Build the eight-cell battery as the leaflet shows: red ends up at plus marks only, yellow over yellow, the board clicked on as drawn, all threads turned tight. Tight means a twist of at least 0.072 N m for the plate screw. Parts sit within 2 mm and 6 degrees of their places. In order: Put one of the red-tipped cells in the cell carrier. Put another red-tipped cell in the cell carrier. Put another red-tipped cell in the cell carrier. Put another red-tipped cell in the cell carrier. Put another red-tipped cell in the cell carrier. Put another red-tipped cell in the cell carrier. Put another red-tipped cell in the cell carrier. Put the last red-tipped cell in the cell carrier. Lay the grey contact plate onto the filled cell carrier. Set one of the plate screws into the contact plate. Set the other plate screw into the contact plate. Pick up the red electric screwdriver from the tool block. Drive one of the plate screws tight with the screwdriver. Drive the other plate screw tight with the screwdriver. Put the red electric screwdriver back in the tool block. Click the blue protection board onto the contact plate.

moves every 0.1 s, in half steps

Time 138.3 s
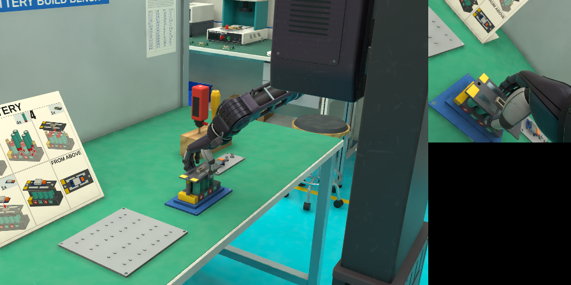C521 R495632539504600506413500550052t513507604i518571605m503571605r489572602l477569592e570564555

Rr500507500
Rt500496500i500504500m500504500
Rt500499500l501501500
R499496497
R499488497
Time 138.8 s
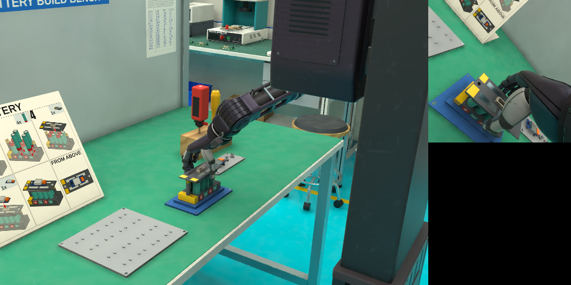C521 R495632539504600506413500550062t513502604i518577605m503577605r489578602l477577591e570564555

R498478499l500501500
R500468500l499502499
R501466498
R499472497
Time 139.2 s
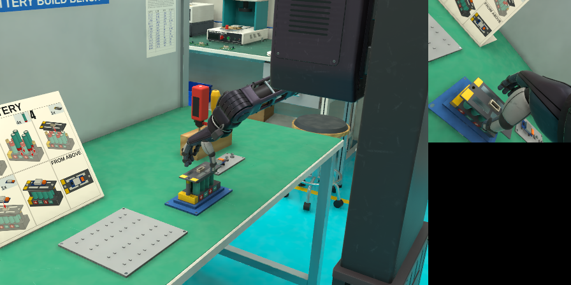C521 R495626539504600506413500550062t513502604i518577605m503577605r489578602l477577591e571561557

R499484497
hold
R501498498
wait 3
Rt500499500i500502500m500495499r500498500
